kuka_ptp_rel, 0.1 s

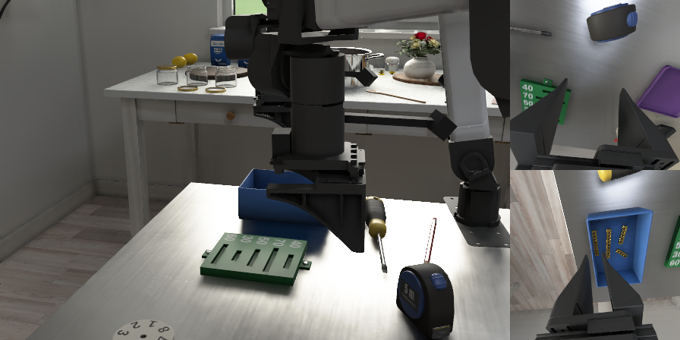R joints -9 11 97 75 89 -7, 325 -344 106, -4 2 -100, 4 100 2, 19. L joints 51 33 67 83 89 48, 270 -13 105, -4 1 -100, 5 100 1, 75. Camera 320 600 375, 10 -94 -32, -99 -11 0

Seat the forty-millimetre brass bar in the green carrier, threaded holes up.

R: PTP_REL {A1 0.97, A2 -0.26, A3 0.97, A4 -1.20, A5 -0.50, A6 3.68}
